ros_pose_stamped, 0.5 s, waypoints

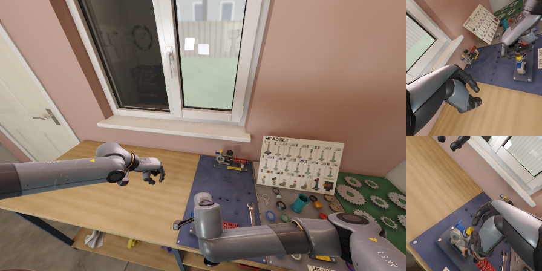R 408 67 140, 1 1 -100, 97 22 1, 4, tips 17 32 107, 25 60 109, 6 44 75, -13 41 67. L 469 267 232, 0 -1 -100, -73 68 -1, 3, tips 17 -32 123, 25 -60 125, 6 -44 75, -13 -40 66. Base. Camera 137 13 728, 81 12 -58, 15 -99 0
right_pose: {position: {x: 0.4078, y: 0.0670, z: 0.1399}, orientation: {x: 0.624, y: 0.782, z: 0.006, w: 0.001}}
right_gripper: {position: 0.0036}
right_thumb: {thumb_x: 0.0174, thumb_y: 0.0316, thumb_z: 0.1074}
right_index: {index_x: 0.0251, index_y: 0.0598, index_z: 0.1088}
right_middle: {middle_x: 0.0056, middle_y: 0.0436, middle_z: 0.0749}
right_ring: {ring_x: -0.0131, ring_y: 0.0407, ring_z: 0.0666}
left_pose: {position: {x: 0.4686, y: 0.2672, z: 0.2317}, orientation: {x: -0.399, y: 0.917, z: -0.005, w: 0.000}}
left_gripper: {position: 0.0032}
left_thumb: {thumb_x: 0.0170, thumb_y: -0.0324, thumb_z: 0.1232}
left_index: {index_x: 0.0247, index_y: -0.0602, index_z: 0.1246}
left_middle: {middle_x: 0.0056, middle_y: -0.0439, middle_z: 0.0746}
left_ring: {ring_x: -0.0131, ring_y: -0.0400, ring_z: 0.0664}
base: {forward: 0.0000, left: 0.0000, turn_left: 0.000}

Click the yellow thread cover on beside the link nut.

right_pose: {position: {x: 0.4077, y: 0.0670, z: 0.1398}, orientation: {x: 0.623, y: 0.782, z: 0.007, w: 0.002}}
right_gripper: {position: 0.0000}
right_thumb: {thumb_x: 0.0174, thumb_y: 0.0359, thumb_z: 0.1074}
right_index: {index_x: 0.0248, index_y: 0.0519, index_z: 0.1087}
right_middle: {middle_x: 0.0056, middle_y: 0.0436, middle_z: 0.0750}
right_ring: {ring_x: -0.0133, ring_y: 0.0406, ring_z: 0.0662}
left_pose: {position: {x: 0.4687, y: 0.2670, z: 0.2319}, orientation: {x: -0.399, y: 0.917, z: -0.005, w: 0.000}}
left_gripper: {position: 0.0037}
left_thumb: {thumb_x: 0.0171, thumb_y: -0.0328, thumb_z: 0.1234}
left_index: {index_x: 0.0251, index_y: -0.0602, index_z: 0.1247}
left_middle: {middle_x: 0.0056, middle_y: -0.0439, middle_z: 0.0747}
left_ring: {ring_x: -0.0132, ring_y: -0.0402, ring_z: 0.0661}
